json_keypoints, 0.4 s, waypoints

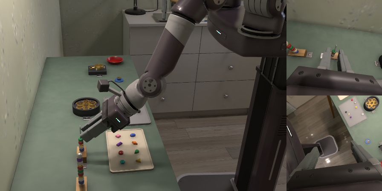R 281 -45 290, 6 43 -90, 98 -21 -4, 94. L 589 423 85, 77 2 -64, 2 -100 0, 23. Base. Camera 504 1166 582, -8 -89 -46, -100 7 3
{"right": {"points": [274.4, -96.5, 398.5, 225.2, -33.1, 292.5, 336.7, -56.6, 288.2]}, "left": {"points": [496.2, 420.7, 161.2, 589.3, 401.2, 84.9, 588.3, 444.5, 84.8]}, "base": [0.0, 0.0, 0.000]}

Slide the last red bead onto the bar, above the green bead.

{"right": {"points": [273.5, -97.0, 398.6, 224.6, -33.5, 292.6, 336.1, -57.0, 288.4]}, "left": {"points": [417.2, 305.6, 153.4, 505.1, 266.4, 78.6, 513.3, 308.9, 78.5]}}
